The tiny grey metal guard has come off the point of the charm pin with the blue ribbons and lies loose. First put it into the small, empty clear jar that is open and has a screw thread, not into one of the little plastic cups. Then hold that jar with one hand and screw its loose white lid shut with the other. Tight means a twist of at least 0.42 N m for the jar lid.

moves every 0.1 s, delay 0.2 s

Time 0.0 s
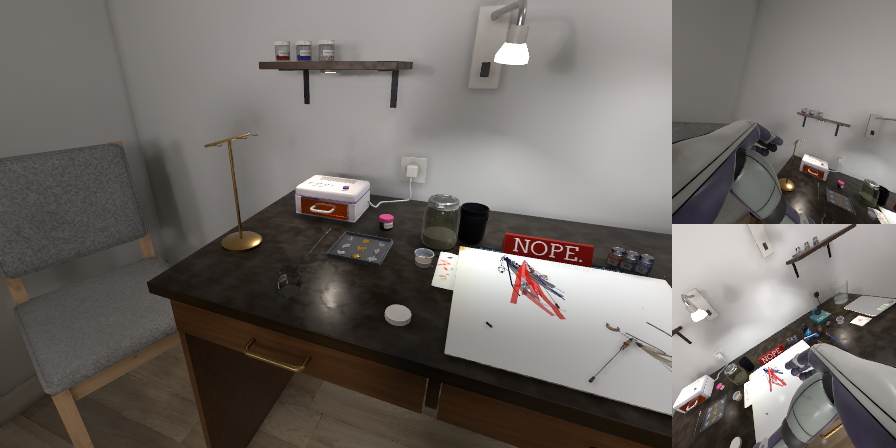C525 R586518304445548568583521552093t515490622i521603619m504605623r487605619l472601598e625553216 L411513325573546550536537414093t515510622i521397619m504395623r487394619l472399598e389582266

hold
Rm500499500
Ri498500500m500485501r500493502l500498501
Ri496500500m500461494r500464501l501481507
Ri495500500m501442477r501441485l504457503
Rm502447465r503438464l509439482
Rm502468470r505459461l509450468
Ri499500500r503483471
Rm501497493r501497489l503492483
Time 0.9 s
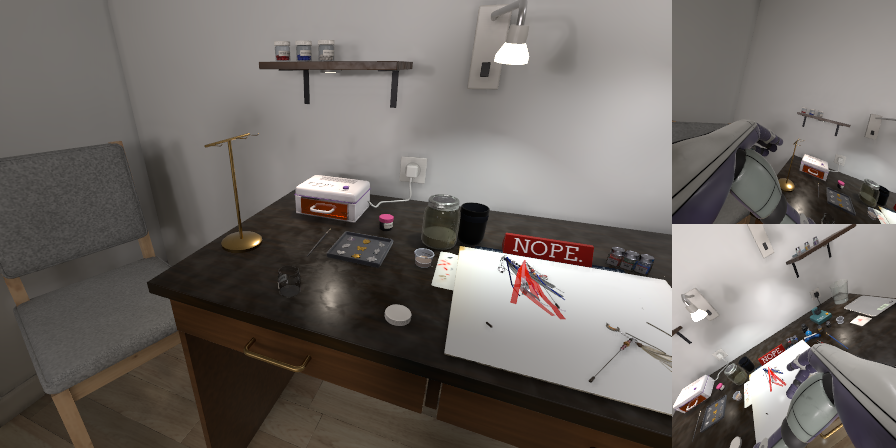C525 R586518304445548568583521552071t515490622i517603619m505549605r488549609l475561603e625553216 L411513325573546550536537414093t515510622i521397619m504395623r487394619l472399598e389582266

Rr500499495l502498494
Rr500499497 Lm500501500
Rr500499497l501499498 Li498500500m500515501r500508502l500502501
Li496500500m500539494r500536501l501519507
Li495500500m501558477r501558485l504543503
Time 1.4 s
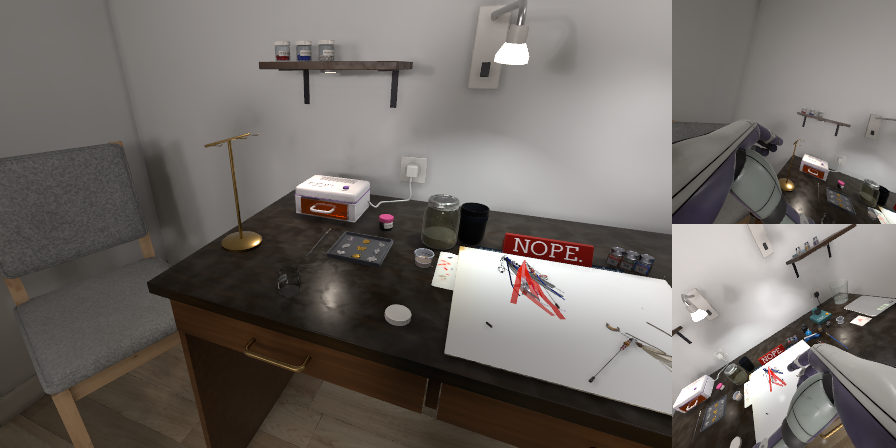C525 R586518304445548568583521552065t515490622i516603619m506537587r491532580l482533572e625553216 L411513325573546550536537414093t515510622i521397619m504396623r487394619l472399598e389582266

Lm502553465r503562465l509561482
Lm502532470r504541461l509550468
Li499500500r503518471l507528470
Lm501503493r501503488l503508483
Lr500501494l502502494
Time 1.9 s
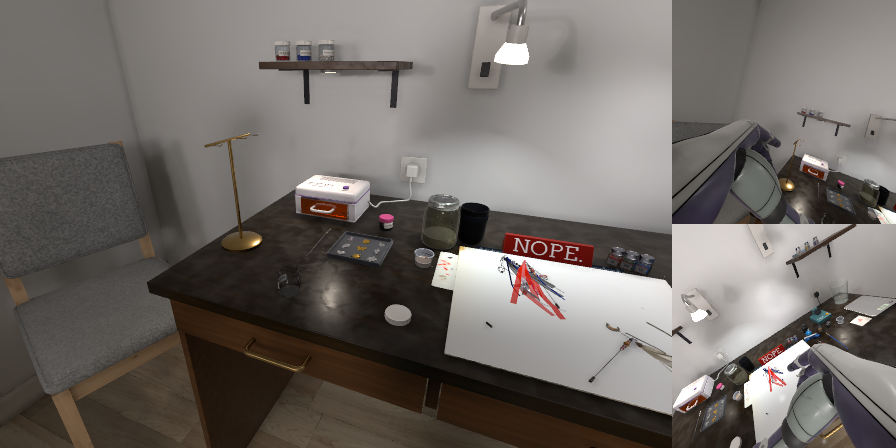C525 R586518304445548568583521552065t515490622i516603619m506537587r491532579l482532571e625553216 L411513325573546550536537414066t515510622i516397619m506462591r490466588l480463582e389582266

R498504505498500499500t500504500i500497501 L503504506499501500500t500496500i500503501l501501497
R495510512495500496500t500508500i500494502 L508511515498503500500t500492500i500506502r500501497
R492517521493500494500t500510500i499491503 L514518525497505501500t500490500i499509503
R490523527490500492500t500511500i499490503 L519523533496506501500t500489500i499510503
R489526531489501491500t500510496i499489497 L521526537496507501500t500494500i500504501
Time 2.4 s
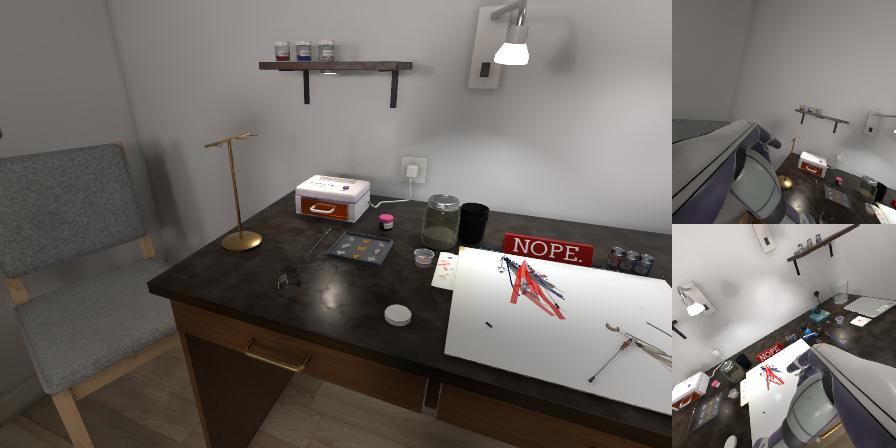C525 R585521307446553566583521551058t515495622i516599620m506537587r491532579l482532571e624553219 L413517330575547547533535412058t515505622i516401620m507463587r491468579l481468571e390583266

R489526532489501491500t500512489i500489491 L521527538495507501500t500488500i500511502m500501498r500501498l501500499
R489526531489500491500t500510487i501489485 L521527537495507501500t499500500i500501500m499500500r500500499l501499500
R489526531488500491500t501509488i502490486 L521526537496507501500t500498500i500504501
R488526531488501490500t501508492i502490491 L521527537496507501500t500496500i500508501m500500501l501500500
R487526531489501490500t501509495i501490497 L521527537496507501500t501481498i501522500m501501496r500501496l501501497
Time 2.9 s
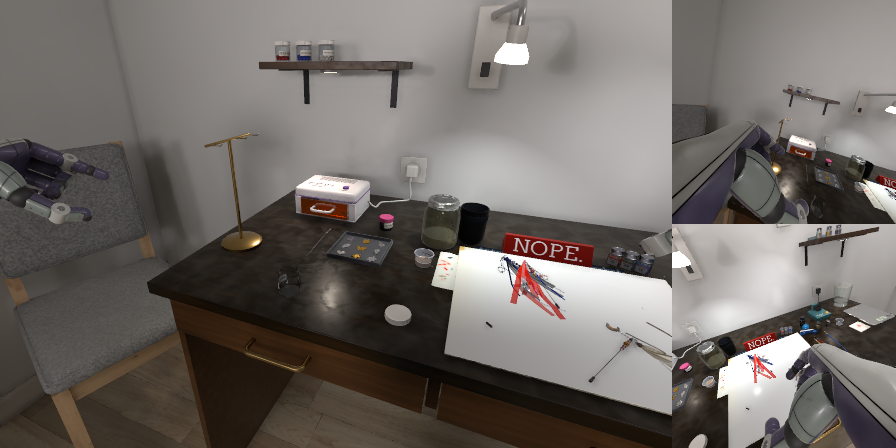C525 R579537324457573552587517547032t515512611i515582611m506537587r491532579l482532571e619552237 L425531349579552532520528406041t515494622i515411622m506464586r491469578l482468570e392584268

R488526531489500491500t501510497i501491499 L521526537496507501500t500501500i500499500m501500500r500501500l500500501
R489527531489500491500t501511498i501490499 L521526538495507502500t500504500m500500501
R489527531489501491500t501510499i501495500 L521526538495507502500r500500502
R488526530489501491500i501495499 L521526538496507501500t500504500
R489525528489500491500t500498499r500499499 L522526537496507501500
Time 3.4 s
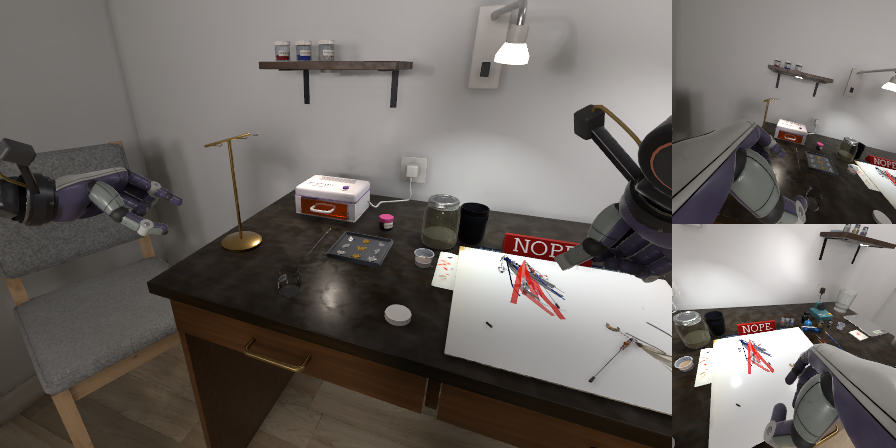C525 R573552340472590535589511543010t517527604i518567605m506537587r491532579l482532571e608549255 L437547369581557516506519402037t515491622i515414623m507464586r491469578l481468570e393581275

R491526525489500491500t500504497i501490495m500498497r500499496l501500497 L522526537496507501500e519493531
R492526522490501492500t500497500i500499500m499500500r500500499l500501500 L523527535495508501500
R492528521492501493500t500502501m500500501e477497518 L524530532495508501500
R492530519493500493500t500502500i500499500m500500501l500500501e478499515 L524531525495508501500
R494532515493500494500t500502500i500502501m500500501l501500501e478503513 L525532516495507501500
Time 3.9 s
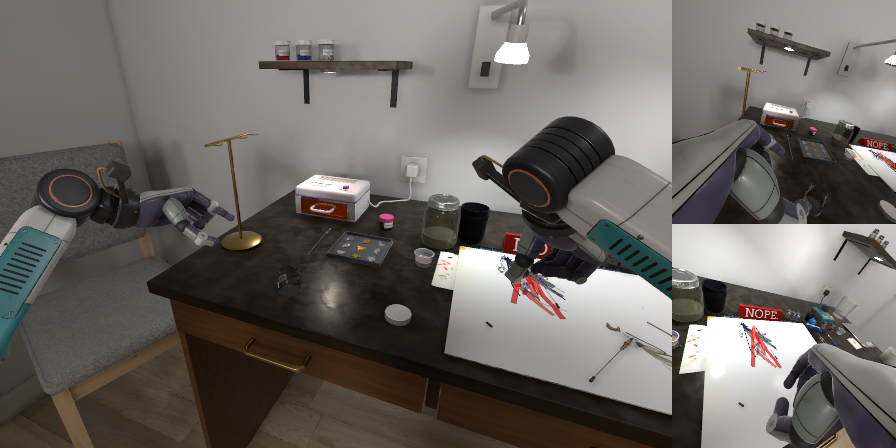C525 R569567354487598515591506541002t517531603i519561603m506536586r491531577l482532569e594547269 L449562388581559498490510401040t515493622i515412622m506464587r491469579l481468571e401576291

R494534513493500494500t500501500e477506512 L525533507496507502500
R495534512493500493500e475506512 L524534499496507502500
R496526509494500495500l500500501e481504509 L518526497497505501500
R499511503 L509511498498503500500
R501500499
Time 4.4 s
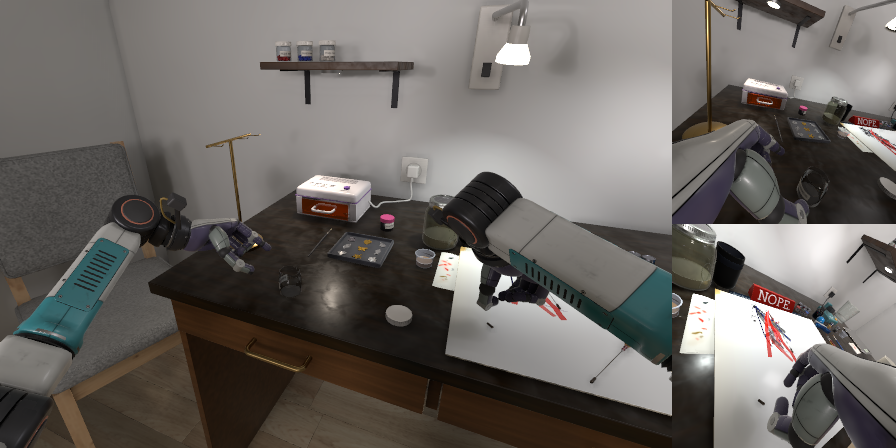C525 R566585361499600501592501540002t517532604i519563604m506536587r491532578l482532570e581548276 L462581393578560482476501403040t515493622i515412622m506464587r491469579l481468571e413576300

hold
L499500500
hold
R499499500
L498499499
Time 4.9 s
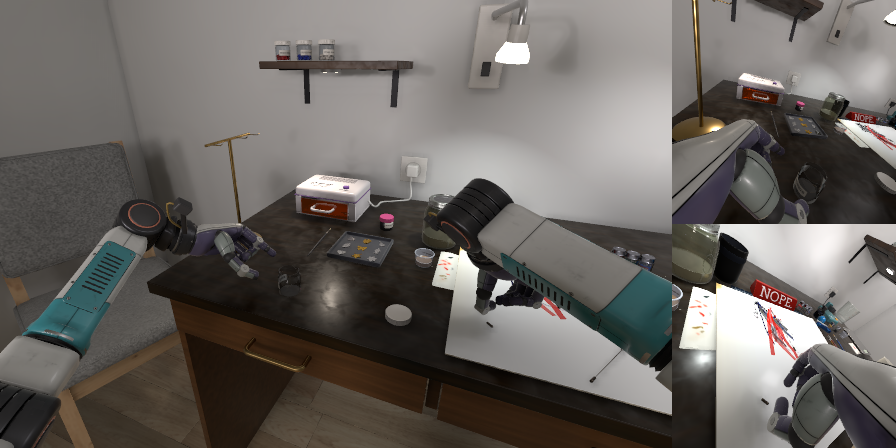C525 R566586362500600500592500540002t517532604i519564605m506536587r491532578l482532570e579548277 L463582393577560480475500403040t515493622i515412622m506464587r491469579l481468571e414577301

R499498500
hold
L500499500
hold
R500502500 L503501499
R499511500 L512509497
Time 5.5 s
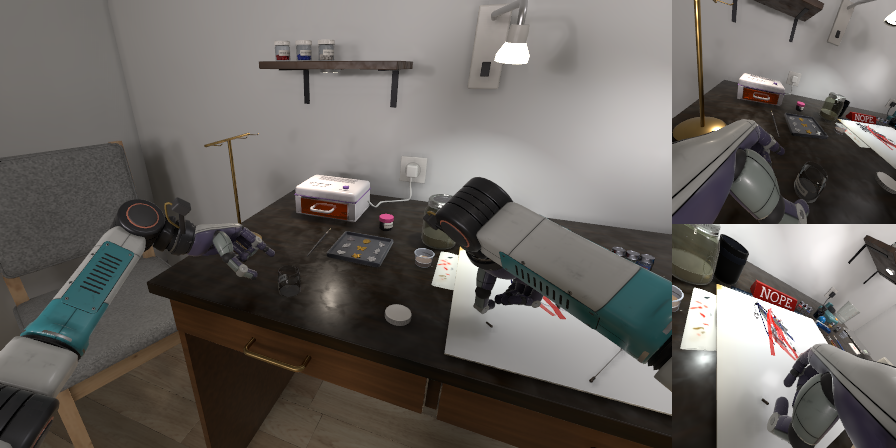C525 R566586362500600500592500540002t517532604i519564605m506536587r491532578l482532570e579548278 L463582393578560480475500403040t515493622i515412622m506464587r491469579l481468571e414577301

R499519499500501500500 L521517495t500498500i500502500
R499520499 L525519494t500497500i499500500
R500517501 L523517496t500489499i500511501m500500498r500500498l501500499
R500513502 L517513497t499500500i500503501m500499500r500500499l501500500
R499510501 L511508498t500499500
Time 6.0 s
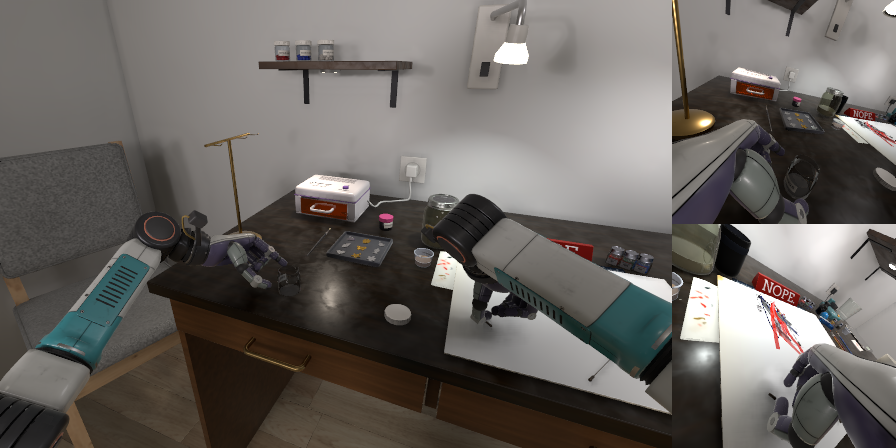C525 R566593362500600500592500539002t517532604i519564605m506536587r491532578l482532570e578552277 L470588391577560480475500403038t515492622i515413623m506464587r491469579l481468571e417581299

L506504499t500496500i500508500m500500499r500500499l501500499
R500501499 L502501499t502482497i502522498m500502496r500501496l501501497
R501501498i499500501 L500500499t502474494i502529496l502501496
Lt500502500i500495500m500500502r500500501l500499502
R500501499 Lt500506501i499488500m500499503l500499502
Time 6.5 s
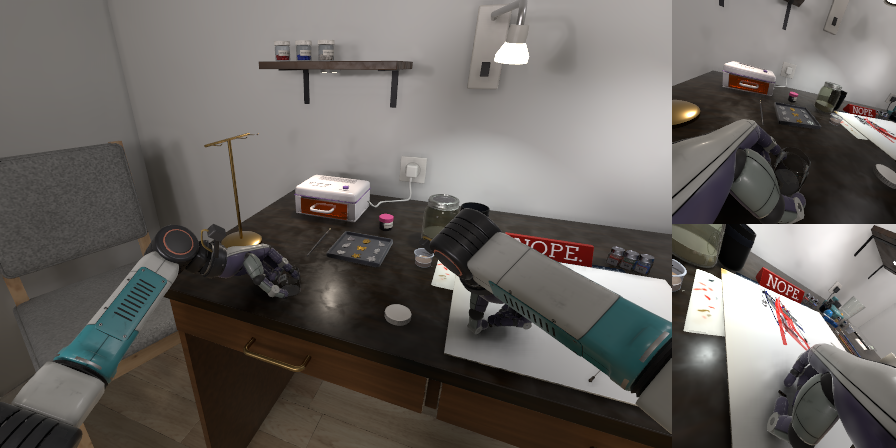C525 R565597363500600500592500540002t517532604i519563604m506536587r491532578l482532570e577554277 L476592390577560480475500403023t515483622i516426623m506464585r491469577l482468569e419583298

Ri499501501 Lt499510501i499484500
Li499490499m500499501l500499502
L501499500t500503500i500497500
Ri499502502 Li500501500
hold
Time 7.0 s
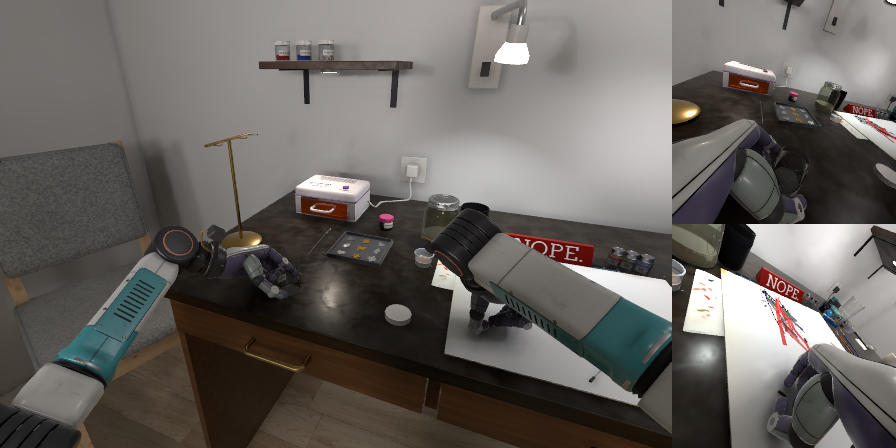C525 R566597362500600500592500540002t517532604i518563604m506536587r491532578l482532570e577554277 L476592390578560480475500403035t515489622i515415623m506464586r491469578l482468570e419584298

Li500501500
hold
Ri499502502
hold
R500503499i499501501
Rt500504500i500497500
Rt500505500i501495499
hold
Ri501496499
Ri500496499
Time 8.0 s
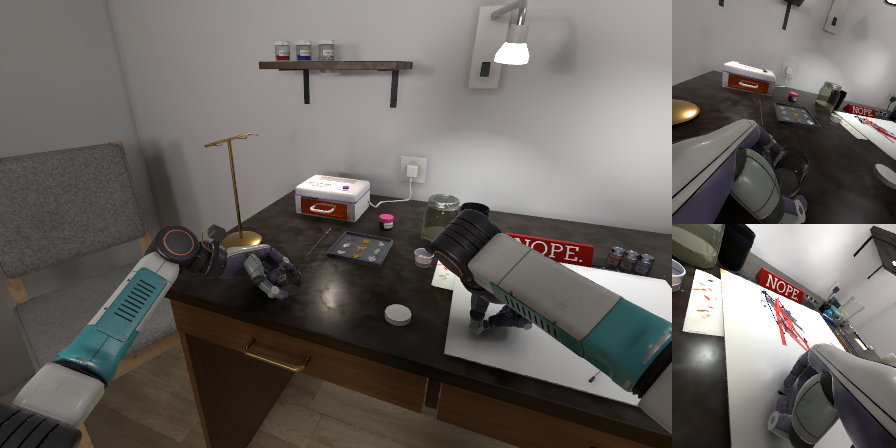C525 R566597362500600500592500540000t517535604i519561604m506536587r491532578l482532570e577554277 L476592390577560480475500403034t515489622i515416623m506463587r491469578l482468570e419584298

Rt500501501i500496500
R501503499t500502501i500496500
Rt500503501
R500503500t500503501
R501504500t500503501 L501500500
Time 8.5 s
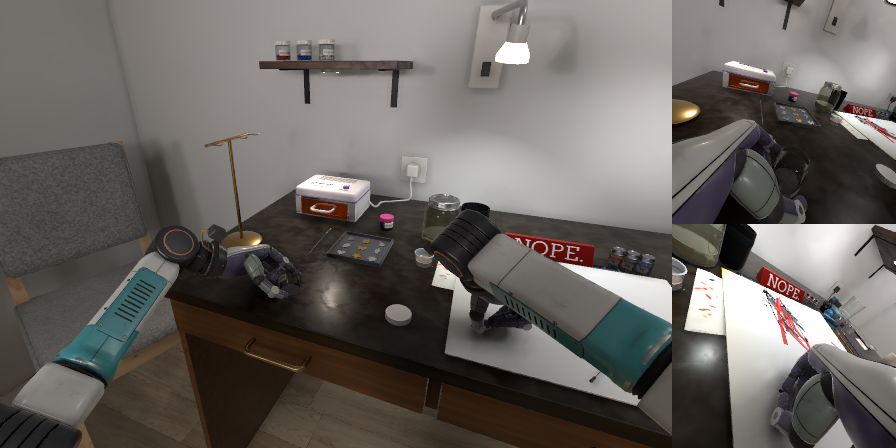C525 R565597362500600500592500540000t517539603i520554603m506536587r491532578l482532570e577554277 L476592390578560480475500403034t515489622i515416623m506463587r491469578l482468570e419584298

R502504499t501499500i500498499m500500499
Rt502501499i501496498m500499497r500499496l501500497
Rm500498496l502499496 L501500500
Rt501503499m500498496r500499496
Rm500498496r500499496l502500496
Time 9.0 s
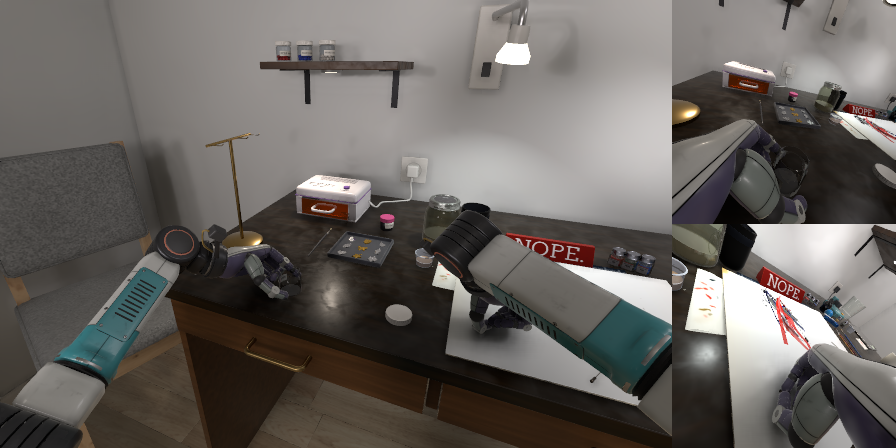C525 R566597362500600500592500540000t517540603i520553602m506536586r491531578l482532570e578554277 L476592390577560480475500403034t515489622i515416623m506463587r491469578l482468570e419584298

R500503500m501498496r500499496l502500496 L499500500
Rm501499496r500499496 Lt500501500i500502500
R501501500m500499496r500499496l501499496 L499499500t500497500i500506500
R501499499m500499496r500499496l500500497 L499498500t500496500i500507500
R501496499 Li500507500
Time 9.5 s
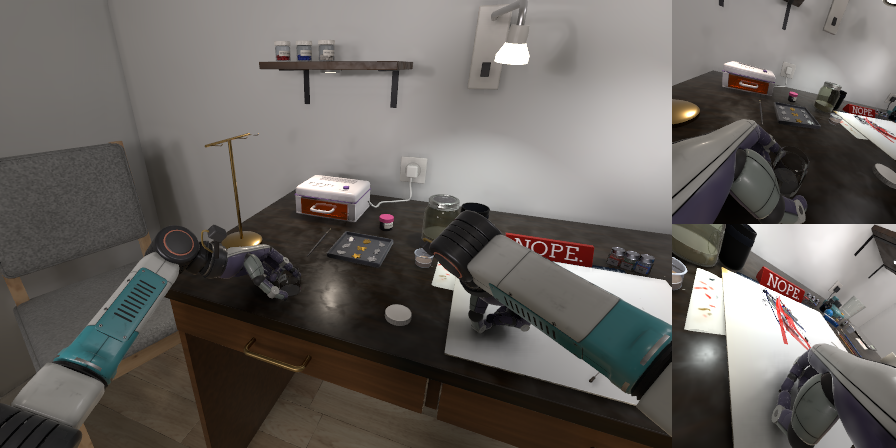C525 R565597362500600500592500540000t518540602i520552602m507533579r492530572l484531563e577554277 L476592390578560480475500403034t515489622i515417623m506463587r491469578l482468570e419584298

R501493500m500500497r500499496l500501498 Lt500497500i500506500
R498487501 Li500505500
R493482501 Lt500498500
R488478502t500504499i500497498m500501498r500501498 Lt500497500i500504500
R484475503 Lt500497500
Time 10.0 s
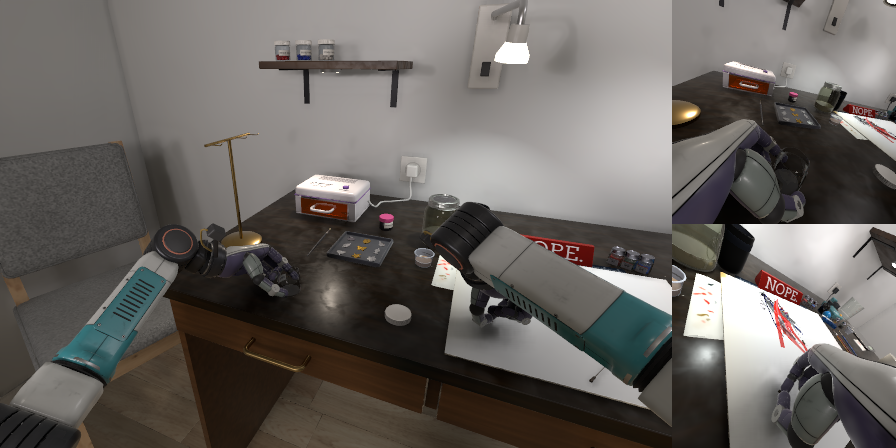C525 R565593362500600500592500540000t518540603i520552602m507532575r492528567l483531559e577553277 L476592390577560480475500403024t515484622i515427623m506463587r491469578l482468570e419583298

R476476505502494503500 Lt500496500i500503500
R467480507506483508500 L500499499t500492498i500507499r500500499l501500500
R460483508509476511500e510502495 L500497498t502477494i503522495m500502496r500501496l501501497
R455487510510472513500e510505494 L500495499t503465487i505535488l502501496
R451490512511470515500e506509495 L502492499t504463486i506537486m500502496r500501496
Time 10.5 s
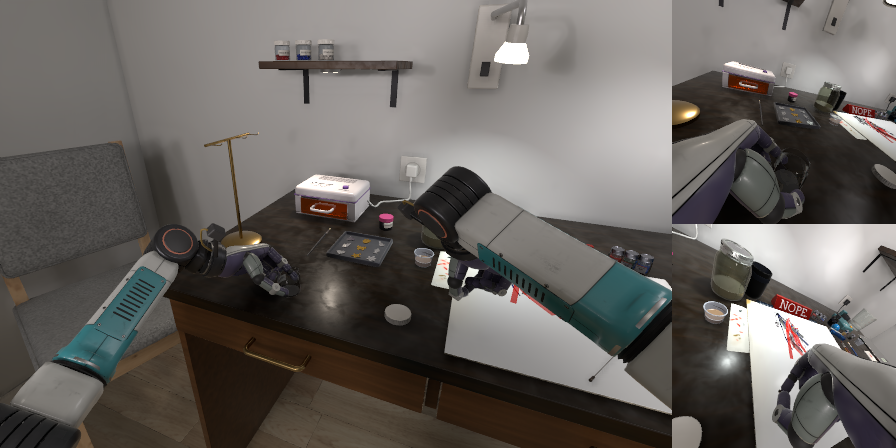C525 R551582366492600505584504554000t517540604i520552602m507533573r492529566l483531558e575549279 L476592390578560480475500403021t515482622i515429623m506463587r491469578l482468570e419583298

R450491512511470515500e502512496 L508488497t504462485i505539485m500502496r500501496l502501496
R451490512511470515500e498512498 L519488492500502500500m500502496r500501496l501501496
R451491512511470515500e493512499 L531493486500506500500m500501496r500501496
R456493512510473514500e489511501 L541498483500510500500m500501496r500501496l501501496
R461497510509478512500e486510502 L547501480500512500500t506462485m500501496r500501496l501500496
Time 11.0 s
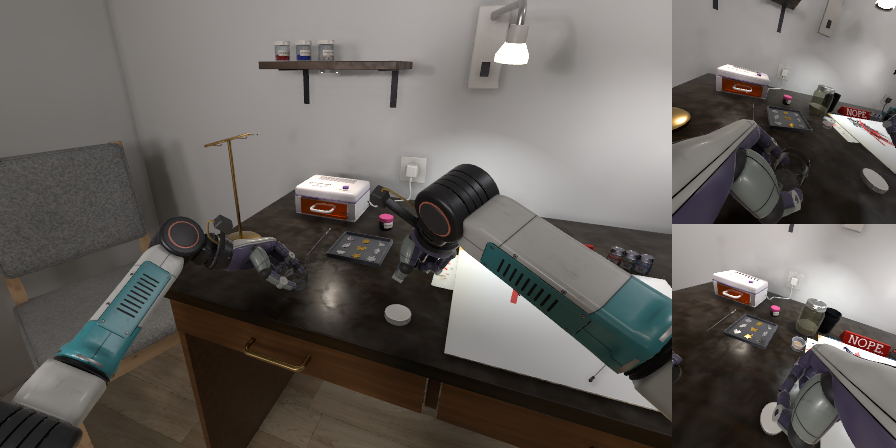C525 R524576372461592511541507591000t517540604i520552602m507533573r492529566l483531558e577553277 L482587388577560478473500404017t514480622i517430623m506467580r492470573l483469564e419583298

R467506508506486508500 L542503482500510500500m500501496r500501496
R472512506503494503500 L531504486m500501496r500501496
R481515504 L517503492m500501496r500501496l500500498
R490514503500500500500
R496509501 Lt505462484m500500497r500500497l500499499
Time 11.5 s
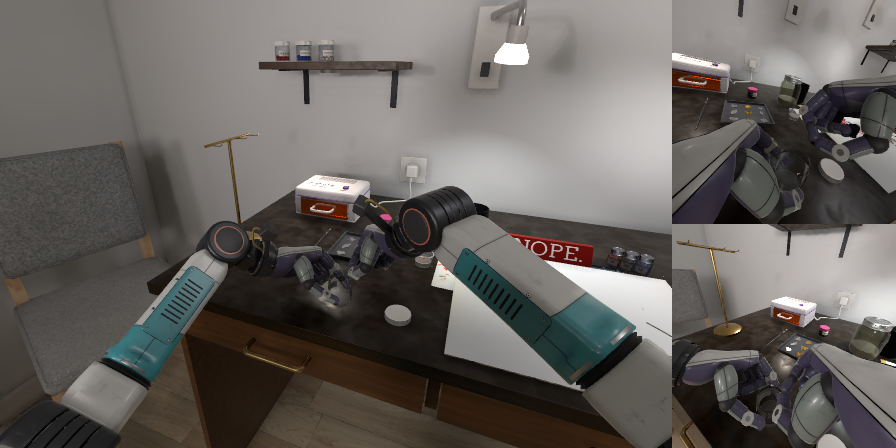C525 R505578377446584507513500599000t517540604i520552602m507533573r492529566l483531558e568558279 L502589379573560467459500409016t515480622i517431623m507468574r492472568l484470559e428586300

hold
R500500499t501504497r500500498
R500500499 Lm500499499r500499498
hold
hold
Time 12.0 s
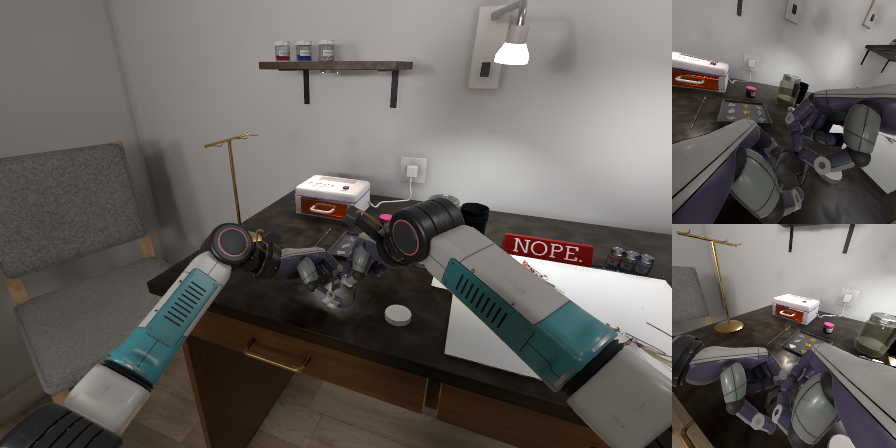C525 R503581377446584507513500599000t518540604i520552602m507533573r492529566l483531558e566559279 L502589378573560467459500409016t516480622i517430623m507468571r492472565l483469557e428586300

L500499499
hold
hold
R501499499t500503498i500498499
Rt500501500i500499500r500500499
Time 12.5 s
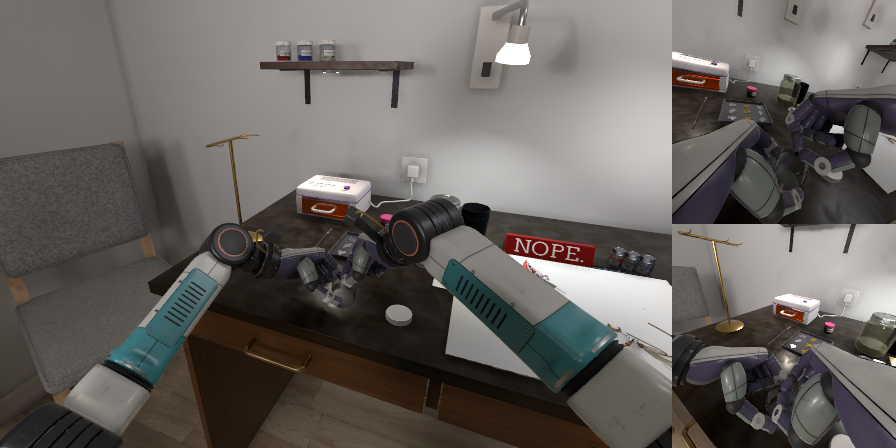C525 R503582377446584507513500599000t518540603i520552602m507533573r492529566l483531558e566559279 L502589378573560467459500409016t516480622i517430623m507467570r492471565l483469557e428586299

R501499500t500499500i500501500r500500501
Rr499500500
Rt500498500i500501500r500500499 L499499499
R499499499t500497500i499504501m500501503r500500502l500500502 L499499499
Rt500493502i498508502m500500506r500501507l500500506
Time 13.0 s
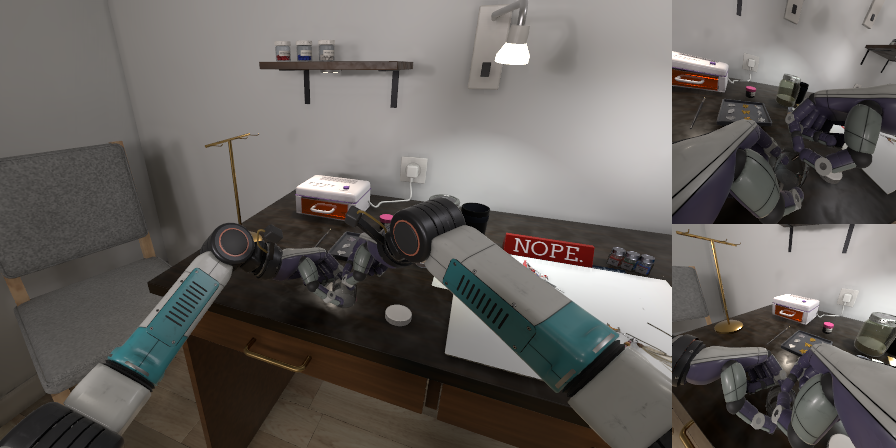C525 R503581377446584507513500599000t518539603i520553602m507533573r492529567l483531558e566559279 L503589378573560467459500409016t516480622i517430623m507467570r492471565l483469557e428586300

Rt500492502i498509502m500501505l500500509
Rt500494501i499507501m500500507r499501506
Rt500498499m500501506l499501504
R500499500t500501499m500501506r499501503l500501502
Rr500501503l500501502
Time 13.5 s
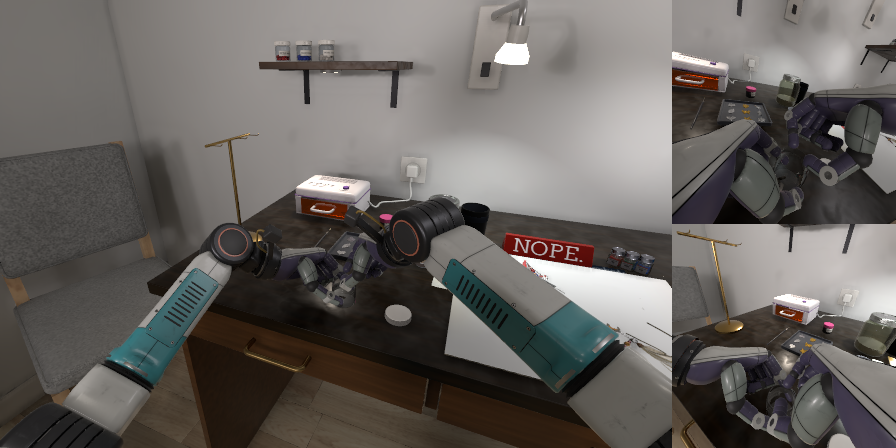C525 R503581377446584507513500599002t517531605i518562605m507534580r492530575l483531566e566559279 L503589378573560467459500409016t516480622i517430623m507467570r492471565l483469557e428587300

R500498500m499501503l500501502
R500498499m499501502l500501502
R500496499l500500503
R503493498m500501501l500500502
R508489498501499500500m500501501
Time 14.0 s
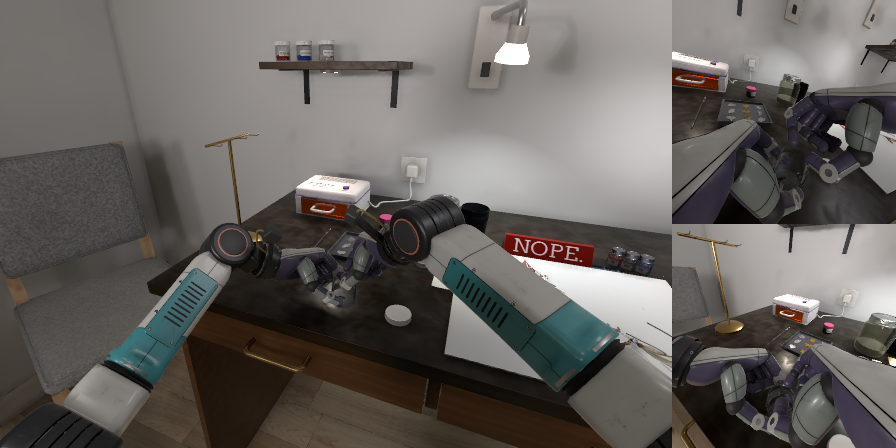C525 R503581377446584507513500599002t517532604i518563605m506535586r492531578l482533569e566559279 L503589378573560467459500409016t516480622i517430623m507467570r492471565l483469557e428587300

R513488496501495498500
R514488495503489495500 L500499499
R514492496505479491500
R514498497506471487500
R514500497508468486500
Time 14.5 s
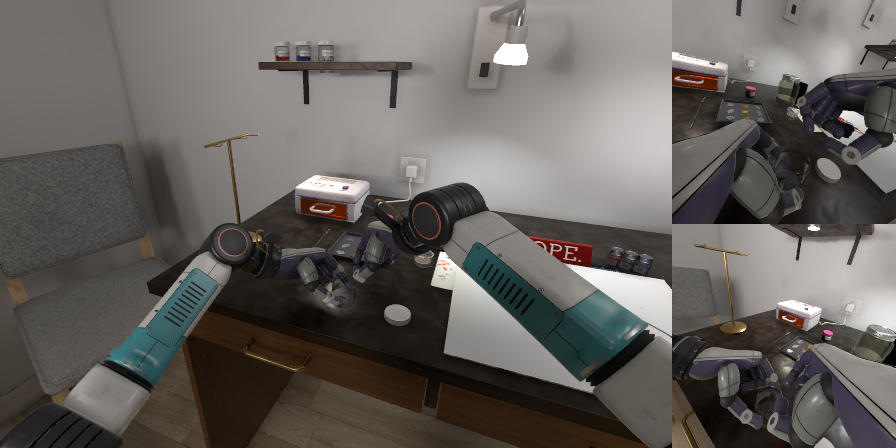C525 R509576376450587504501496600002t517532604i518563605m506536587r492531578l482532570e570557279 L502589378573560467459500409016t516480622i517430623m507467570r492471565l483469557e428587300

R513500496508468486500 Lt506463485r499500498
R514502495508468486500
R514502495508468486500
R515504494508469486500e493480507
R516506493507470486500e496476506
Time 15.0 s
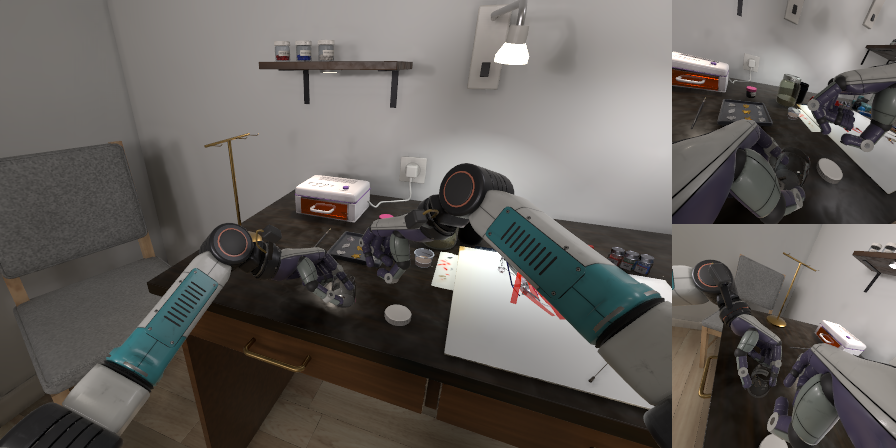C525 R517577373475597494444491582002t517532604i518563605m506536587r492531578l482532570e569550281 L502589378573560467459500409016t518480622i516431623m507467570r492471564l483469557e428586300

R520510493507472487500e498479504
R519511493506476490500e499485502
R512507495503486494500e500491501 Lt502462484
R504502498e499497500
hold
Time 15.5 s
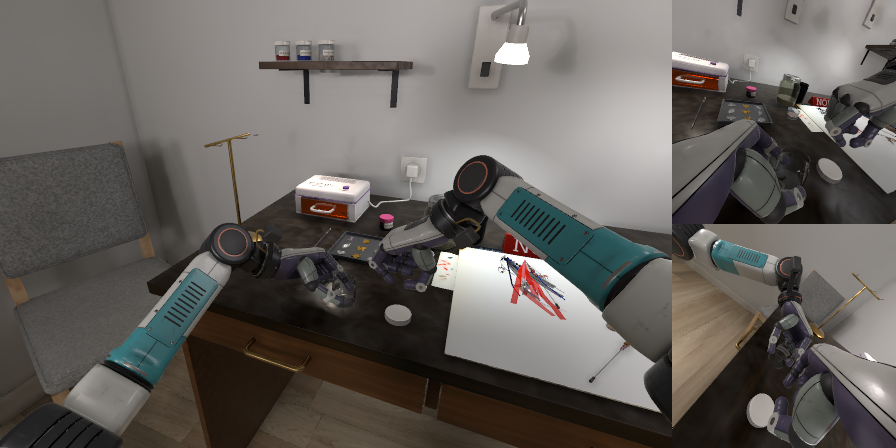C525 R527581370499600500410499544002t517532604i518563605m506536587r492531578l482532570e567540284 L502589378573560467459500409016t519480622i516431623m507467570r492471564l483469557e428587300

hold
Ri500500501
Rt501496504i499505506 Lt502463485
Rt501486512i497518514
Rt501470517i497532514
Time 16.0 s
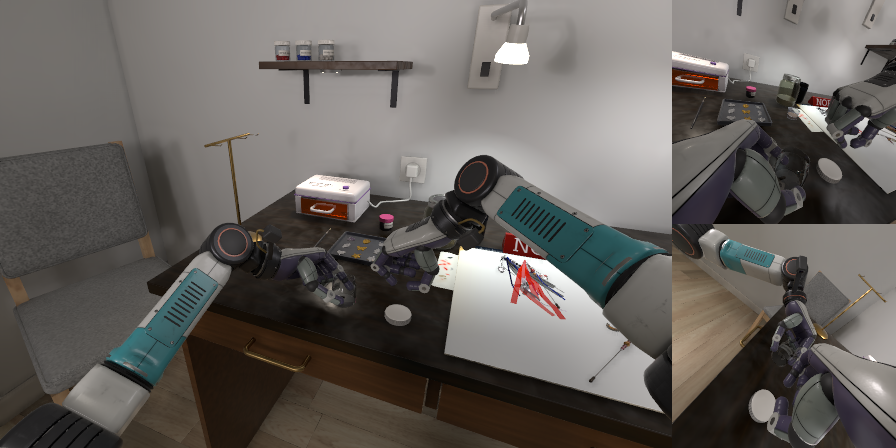C525 R528582370500600500410500543002t517532604i518564605m506536587r492531578l482532570e566539284 L502589378573560467459500409016t518480622i516431623m507467570r492471564l483469557e428587299

Rt498465514i499533508
Rt499474507i500521501
Rt499483501i501511498
Rt499492500i500504499
Rt498496499
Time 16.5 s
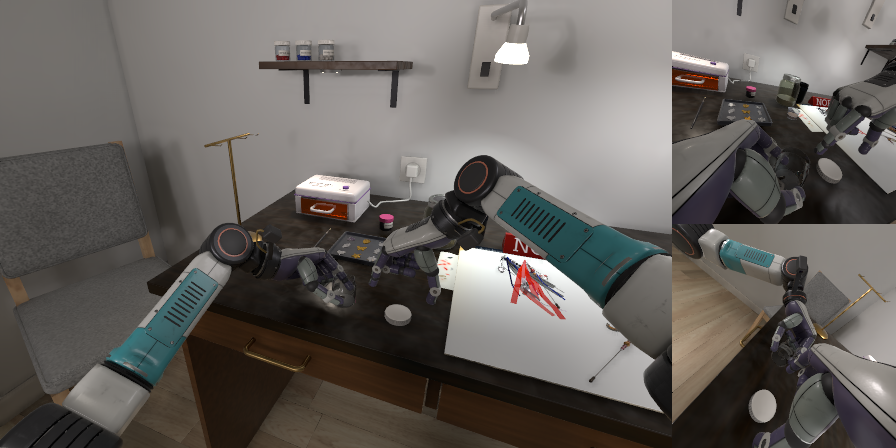C525 R528582370500600500410500543057t517496623i516600619m506536587r492531578l482532570e566539284 L502589378573560467459500409016t518480622i516431623m507467570r492471564l483469557e428587300

R500500500t498502500i500499501
R499505500t499507500i500495502 Lt501463485
R499510499t499509500i499492502
R499517500t500511500i500490503e501503499 L500500500
R500519500t500511499i500490502e501502499 L501499500
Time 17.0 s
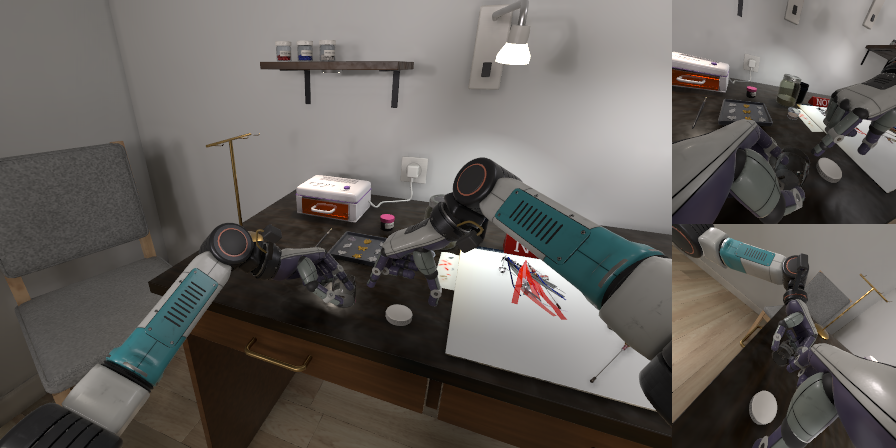C525 R527583370500600500410500543059t515495622i516600620m506536587r492531578l482532570e566540284 L503589378573560467459500409016t517480622i516430623m507467570r492471564l483469557e428587300

R500516500t500511500i500492502e499503500
R500514500t500509500i500492501e498504499
R499511500t500502500i500494501
R499508500i500497500
R499504500t500499500i500498500
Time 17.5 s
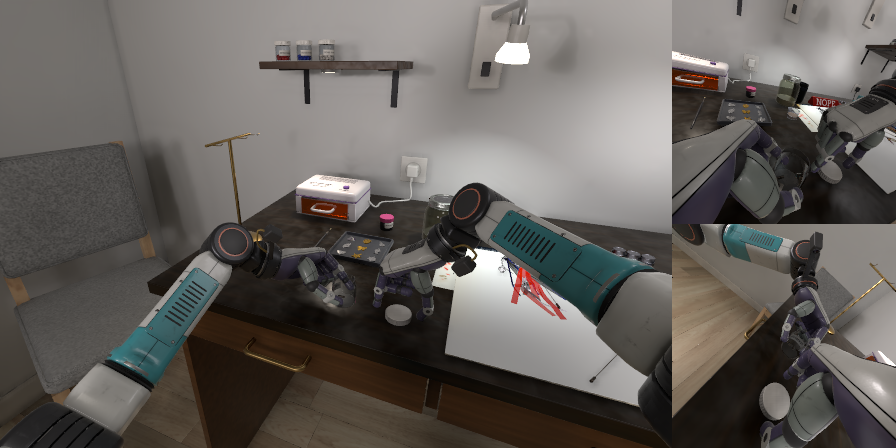C525 R527592370500600500410500543037t515510622i515587623m506536587r492531578l482532570e565542284 L503589378573560467459500409016t515480622i516430623m507467570r492471564l483469557e428586300

Rt499501500
Rt499503500
hold
Rt500502500i500494500
Rt500505500i500491500 Lt505463485
Ri500491500
Ri499494500
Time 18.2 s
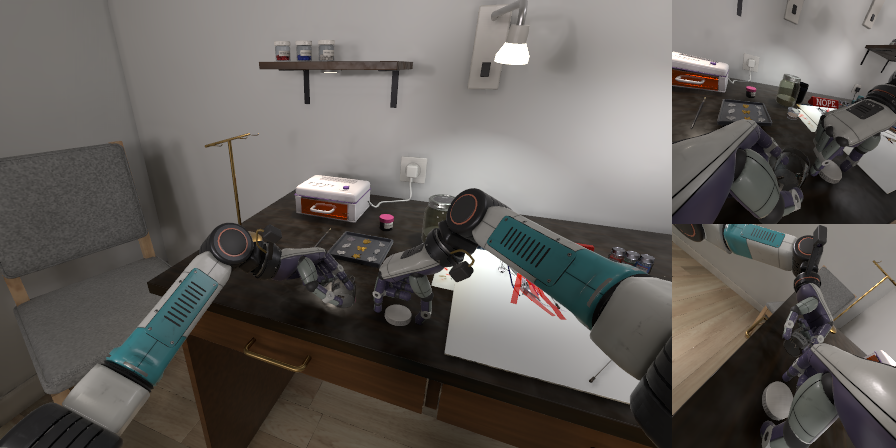C525 R527594370500600500410500543035t515509622i516583623m506536587r492531578l482532570e565543284 L502589378573560467459500409016t515480622i516430623m507467570r492471564l483469557e428587300

Rt500504500i499496500
Rt500504500
Rt500505500i500497500
Rt499505500i500497500
Rt500501500i500501500 L500499499
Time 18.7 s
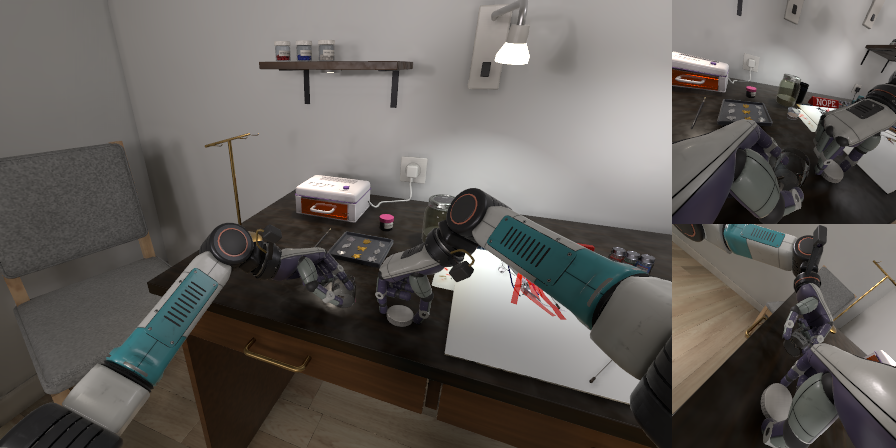C525 R527594370500600500410500543027t516513622i515573623m506536587r492531578l482532570e564542284 L502589378573560467459500409016t516480622i516430623m507467570r492471564l483469557e428586300

R500501500t502508499i501494499m500500499r500500498l501500499
R500501500t502515497i502487498m500498496r500499496l501499496
Rt502520496i502482497l502499496
Rm500498496r500499496l502499496
R499500500i502483497m500498496r500499496l502500496
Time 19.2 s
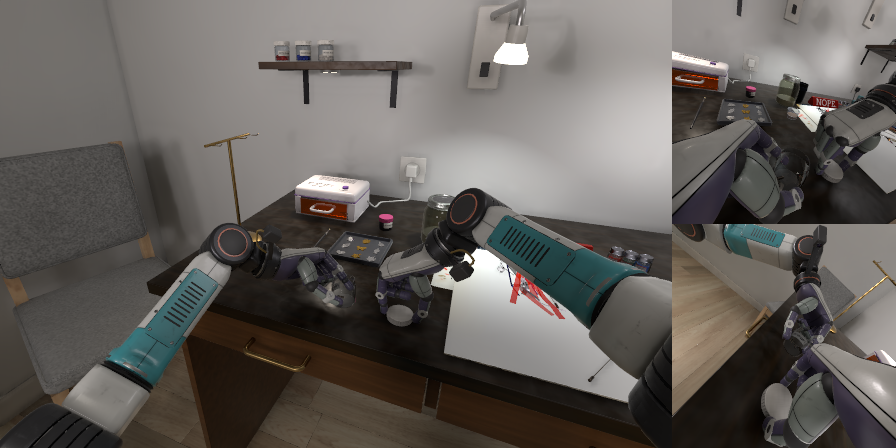C525 R527594370500600500410500543024t515515622i516572623m506536586r492531577l482532569e564542284 L502589378573560467459500409016t516480622i516430623m507467570r492471564l483469557e428587300

R499499500t501519496m501498496r500499496l501499496 L500499500
R500494499m501499496r500499496l501499496 L500500500
R501486499m500499496r500499496l500499496e507491499 L501500499
R501474499501498500500m500499496r500499496e504482502 L505499498
R500465500501495500500t502518496m500499496r500499496l500500498 L508499497
